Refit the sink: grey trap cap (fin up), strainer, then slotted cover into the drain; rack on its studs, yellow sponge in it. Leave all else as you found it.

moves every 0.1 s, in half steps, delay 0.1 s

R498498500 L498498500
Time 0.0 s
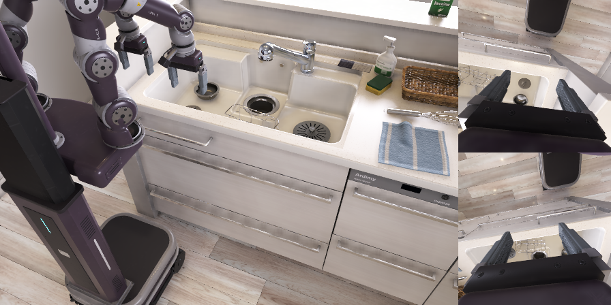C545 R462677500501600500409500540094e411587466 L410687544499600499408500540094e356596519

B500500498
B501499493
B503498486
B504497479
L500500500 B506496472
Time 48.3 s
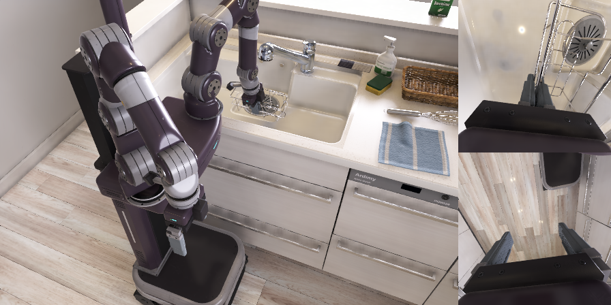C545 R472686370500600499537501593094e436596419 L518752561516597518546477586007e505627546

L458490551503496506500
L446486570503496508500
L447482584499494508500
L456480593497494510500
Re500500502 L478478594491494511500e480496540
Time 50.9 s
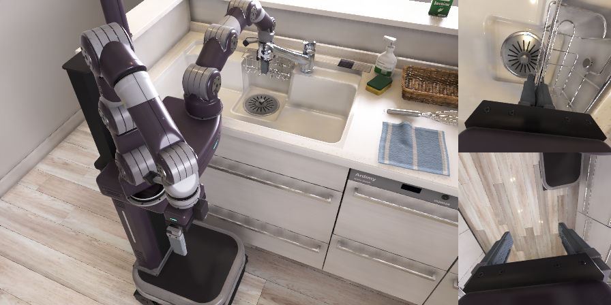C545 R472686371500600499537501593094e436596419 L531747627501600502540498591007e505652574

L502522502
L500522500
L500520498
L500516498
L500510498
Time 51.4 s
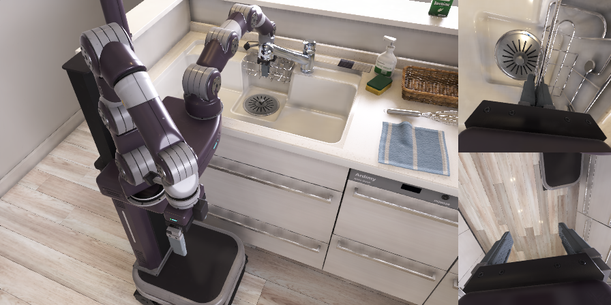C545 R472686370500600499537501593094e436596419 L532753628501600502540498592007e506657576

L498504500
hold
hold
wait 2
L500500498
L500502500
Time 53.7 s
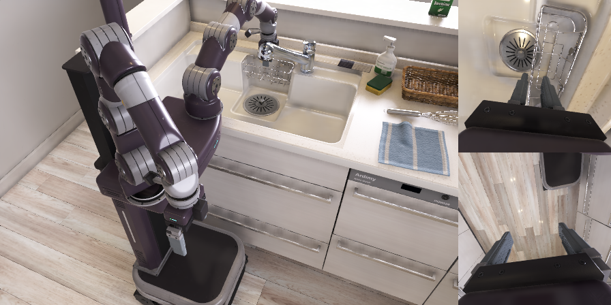C545 R472686370500600499537501593094e436596419 L534733626503600506546493589028e504643571

L541402461508530497508
L544404458508534497500
L546406454510536497506
L548412452510536497500
L550418450510536497506
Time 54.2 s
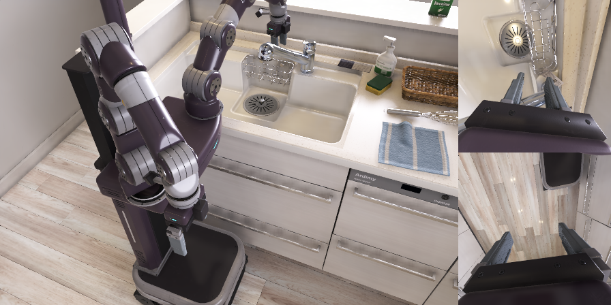C545 R472686370500600499537501593094e436596419 L547705614510598515572483568043e505621554

L551426446510536497500
L551434442510536497506
L555442440508536497500
L555450440508536497506
L557460441508536497500
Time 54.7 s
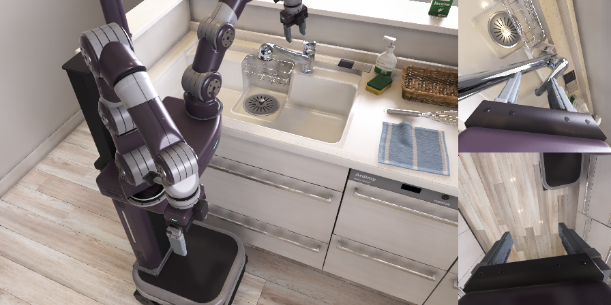C545 R472686370500600499537501593094e436596419 L562689599519596519589475538061e505613541

L559470439508536497506
L563482441510536497500
L565490443510536497505
L567500447510536495500
L568508452510536495506
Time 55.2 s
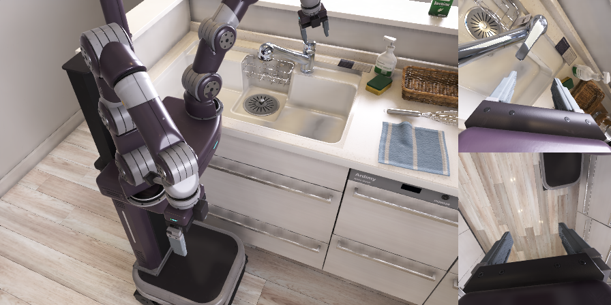C545 R472686370500600499537501593094e436596419 L580685584528594521596471503072e509612534

L568516454512536495500
L570522458514534495500
L569526462516532495500
L567528464518532498504
L567532464522530498500
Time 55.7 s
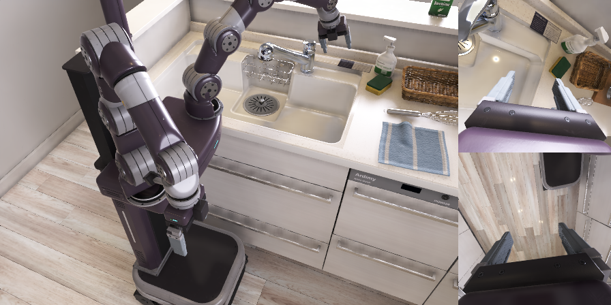C545 R472686370500600499537501593094e436596419 L597690574536590523591470472082e516615531

L565536465524528500500
L565536467524528500500
L565538471524528500500
L565542471526526500500
L563546473528524500500
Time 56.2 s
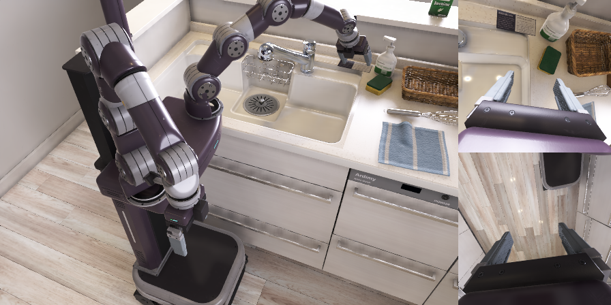C545 R472686370500600499537501593094e436596419 L617702565543584533579483441082e531627526

L558550475528524502500
L554552477528520502500
L540544483522514500500
L523530490516508499500
L510514497
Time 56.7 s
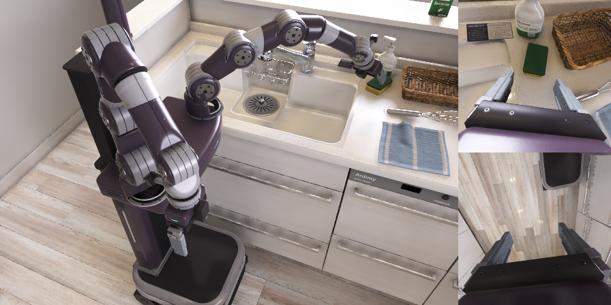C545 R472686370500600499537501593094e436596419 L630714559547577543568499427082e540641521

hold
hold
L498498500500502500500
L498498500
hold
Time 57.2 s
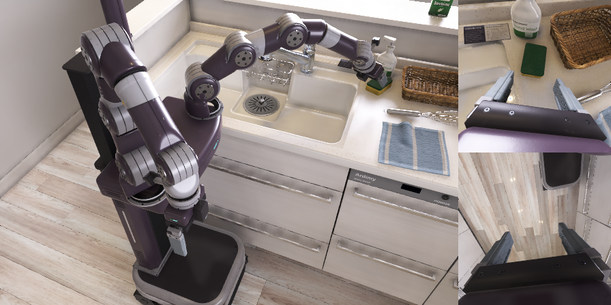C545 R472686370500600499537501593094e436596419 L630715559547577543568500426082e541642521

hold
hold
hold
L496496500
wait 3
L500508504
L505520510
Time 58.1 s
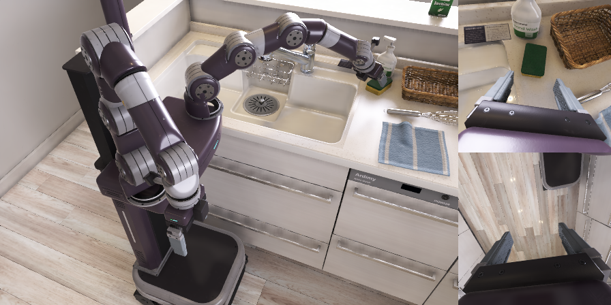C545 R472686370500600499537501593094e436596419 L630714559547577543568500426082e541642521

L512538519500498500500
L520552526
L522554526
L520548522
L515534515
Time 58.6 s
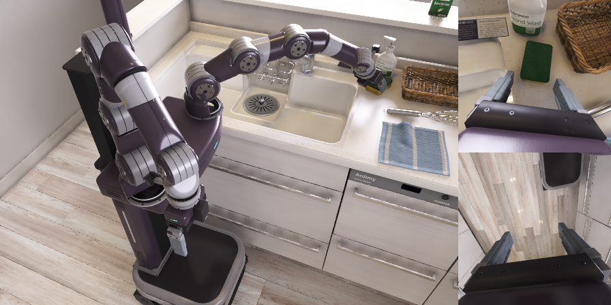C545 R472686370500600499537500593094e436596419 L634726565546577544568500427082e545654524

L507520511
L502508504
hold
hold
hold
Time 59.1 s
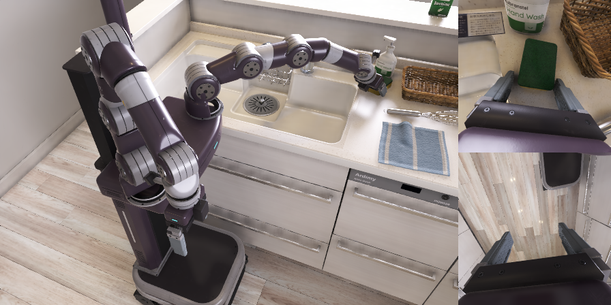C545 R472686370500600499537501593094e436596419 L637732567547577544568500427082e547662526

L498498500500500500460
hold
L498496500
hold
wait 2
L498480498
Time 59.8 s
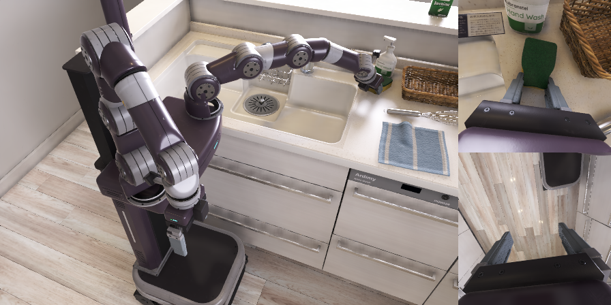C545 R472686370500600499537501593094e436596419 L637732567547577544568500427043e547662526

L494462497498500498500
L477444492492494495500
L455438486484486495500
L437450483476480494500
L425466480473476492500
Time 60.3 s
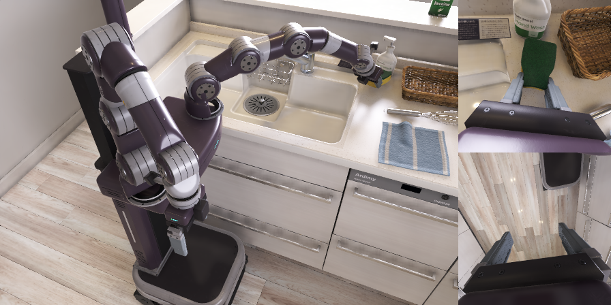C545 R472686370500600499537501593094e436596419 L632722566547578542572494430043e543649525

L419478479472476494500
L419482481474474494500
L419484481474472496500
L421486479474472496500
L419488479474472496500
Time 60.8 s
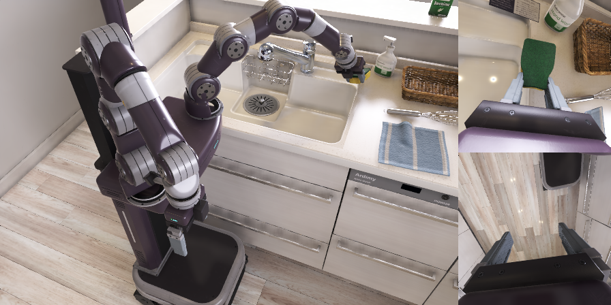C545 R472686370500600499537501593094e436596419 L612715561544583533584474453043e531629525

L417490481476472496500
L419490483476472498500
L419490483476470498500
L419490483478470498500
L419492483478470498500
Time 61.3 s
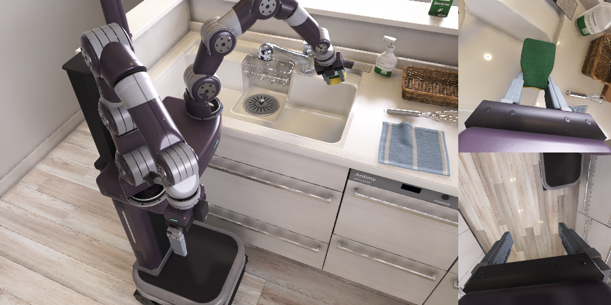C545 R472686370500600499537501593094e436596419 L591712556541588525591462483043e517617523

Re500502500 L419492483478468498500e458462494
L419494485478468498500e456466494
L421494487480468500500
L421494487482468500500
L421494487482466500500
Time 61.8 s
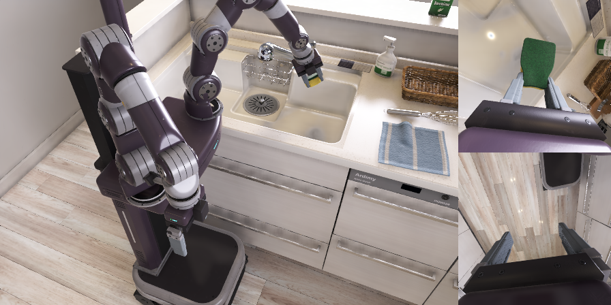C545 R472686370500600499537501593094e436596419 L568710551537591519589460521043e501606520

L423494489484466501500
L422494493486466501500
L422496495486466501500
L422496497488464501500
L424498500490464501500
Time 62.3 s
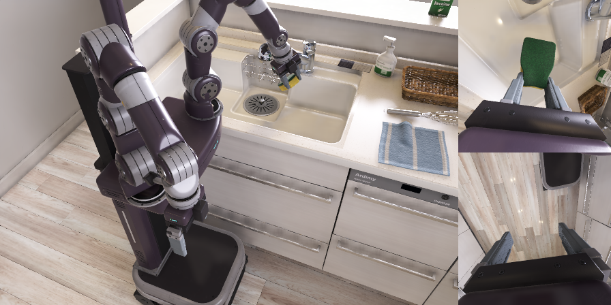C545 R472686370500600499537501593094e436596419 L549709549532593518579463550043e491602517

L427498504490464501500
L429498508490464499500
L431498510492462499500
L433498514494462501500
L436498521494462501500
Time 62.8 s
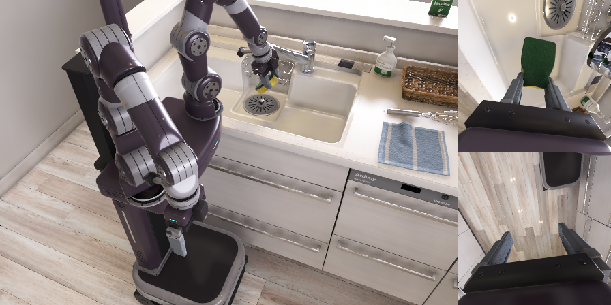C545 R472686370500600499537501593094e436596419 L530708550527594519556468576043e479600513

L440500525496464500500
L443500531496464498500
L447500538496462498500
L454498544498462500500
L460498551498462498500
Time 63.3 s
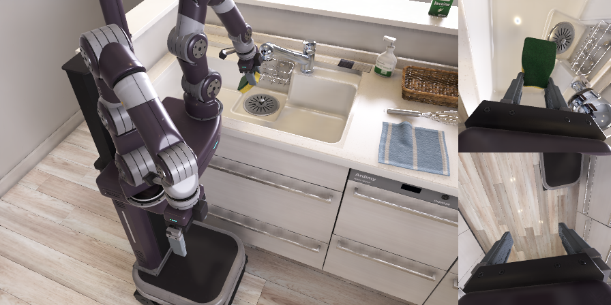C545 R472686370500600499537500593094e436596419 L514708558521595524523471593043e474599510

L467498557498462496500
L472498564500462496500
L478498568500462496500
L484498573501464494500
L491498578501464492500
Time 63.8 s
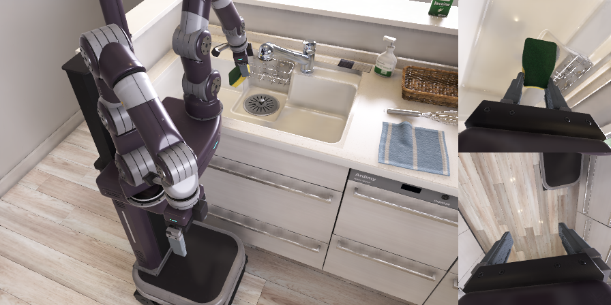C545 R472686370500600499537500593094e436596419 L507707574516594529489473596043e477600519

L499498582501464492500
L505500585501464490500
L509500587501464488500
L517502588501464488500
L520504590501464486500
